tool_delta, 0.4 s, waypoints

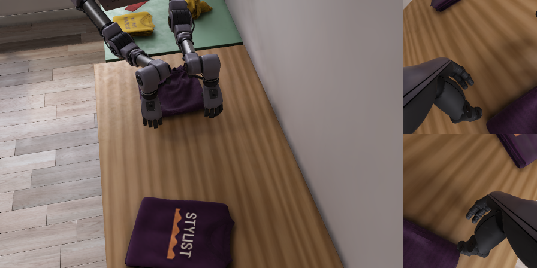R -193 1283 1230, -9 86 50, 18 51 -84, 50, tips 15 14 124, 23 79 126, 5 79 126, -14 80 122, -35 80 109. L 15 1281 1275, -10 91 41, -19 -42 89, 49, tips 15 -15 124, 23 -79 125, 5 -79 125, -14 -79 121, -35 -80 110. Base. Camera 1370, 0 75 66, 100 0 0

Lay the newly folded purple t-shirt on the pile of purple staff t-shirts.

R501501499500500500499t500500500i500500500r500500500l500500500 L499499499500500500501t500500500i500500500m500500500r500500500l500500500 B446474528
